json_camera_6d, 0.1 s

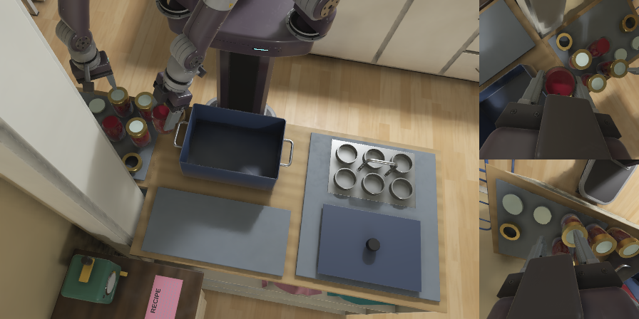R -401 -210 1102, -4 39 92, 93 -33 18, 55. L -205 -115 1008, -40 58 71, -57 -76 30, 57. Base. Camera 1080, 4 -39 -92
{"right": {"position": [-0.401, -0.210, 1.102], "rotation": [-0.369, -0.861, 0.349, 0.929, -0.326, 0.176], "gripper": 0.055}, "left": {"position": [-0.205, -0.115, 1.008], "rotation": [-0.715, 0.290, -0.636, -0.574, -0.763, 0.297], "gripper": 0.057}, "base": [0.000, 0.000, 0.000]}

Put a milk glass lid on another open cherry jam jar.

{"right": {"position": [-0.421, -0.210, 1.105], "rotation": [-0.738, -0.634, 0.231, 0.673, -0.669, 0.315], "gripper": 0.061}, "left": {"position": [-0.205, -0.114, 1.007], "rotation": [-0.715, 0.290, -0.637, -0.574, -0.763, 0.297], "gripper": 0.048}, "base": [0.000, 0.000, 0.000]}
